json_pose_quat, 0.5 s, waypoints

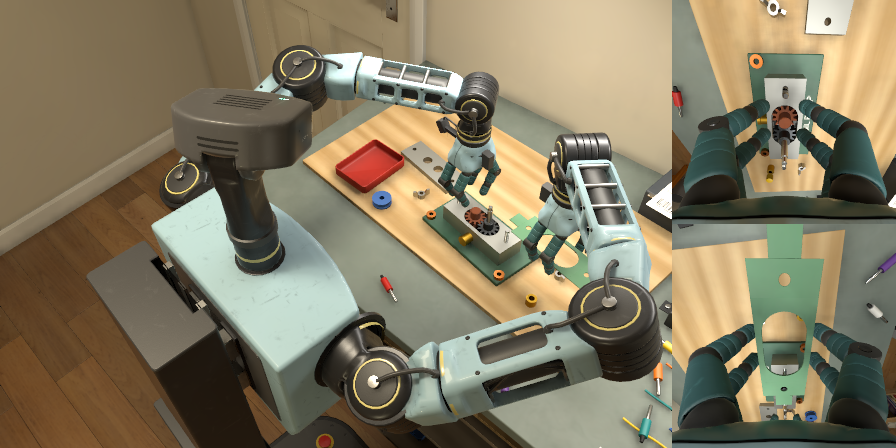R 509 -178 141, 0 0 -100, -100 9 0, 54, tips 19 -34 131, 19 36 131, -19 35 131, -19 -35 131. L 526 40 119, 0 0 -100, 100 -8 0, 29, tips 19 23 131, 19 -23 131, -19 -23 131, -19 23 131. Base. Camera -168 -531 1033, 37 56 -75, 77 -63 -9
{"right": {"position": [0.509, -0.178, 0.141], "rotation": [0.000, -0.676, 0.737, 0.000], "gripper": 0.054, "thumb": [0.019, -0.034, 0.131], "index": [0.019, 0.036, 0.131], "middle": [-0.019, 0.035, 0.131], "ring": [-0.019, -0.035, 0.131]}, "left": {"position": [0.526, 0.040, 0.119], "rotation": [0.003, -0.735, -0.678, 0.000], "gripper": 0.029, "thumb": [0.019, 0.023, 0.131], "index": [0.019, -0.023, 0.131], "middle": [-0.019, -0.023, 0.131], "ring": [-0.019, 0.023, 0.131]}, "base": [0.000, 0.000, 0.000]}

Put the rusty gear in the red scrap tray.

{"right": {"position": [0.509, -0.178, 0.142], "gripper": 0.051, "thumb": [0.019, -0.033, 0.131], "index": [0.019, 0.034, 0.131], "middle": [-0.019, 0.034, 0.131], "ring": [-0.019, -0.033, 0.131]}, "left": {"position": [0.527, 0.033, 0.080], "rotation": [-0.002, -0.735, -0.678, -0.003], "middle": [-0.019, -0.024, 0.131]}, "base": [0.000, 0.000, -0.001]}
